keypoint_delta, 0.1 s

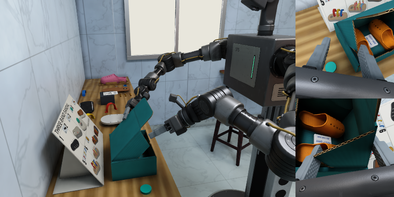R -87 460 927, -23 41 -88, -71 -69 -14, 80. L 19 392 700, -81 56 17, 36 24 90, 50. Base. Camera 611, -1 34 94, 100 2 0

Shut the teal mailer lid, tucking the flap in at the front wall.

R500500500496497500504506501 L499485492506509499493491511 B500500500
